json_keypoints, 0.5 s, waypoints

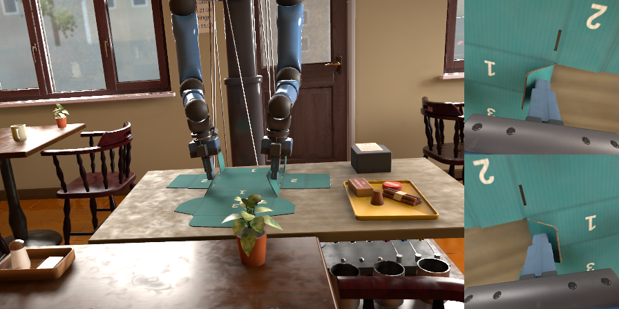R 537 -100 59, 1 12 -99, 14 98 12, 0. L 566 112 60, -2 -11 -99, 14 98 -11, 0. Base. Camera 1863 86 484, -96 -8 -26, -6 100 -7
{"right": {"points": [534.9, -114.6, 178.4, 535.1, -110.0, 58.1, 538.0, -90.3, 60.5]}, "left": {"points": [568.7, 125.2, 178.7, 567.8, 121.5, 58.4, 565.1, 101.8, 60.6]}, "base": [0.0, 0.0, 0.000]}

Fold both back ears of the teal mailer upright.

{"right": {"points": [537.1, -100.9, 139.1, 539.1, -86.1, 19.6, 541.9, -66.8, 23.7]}, "left": {"points": [567.4, 112.3, 138.6, 565.4, 98.0, 19.1, 562.6, 78.3, 23.2]}, "base": [-0.2, 0.1, 0.000]}
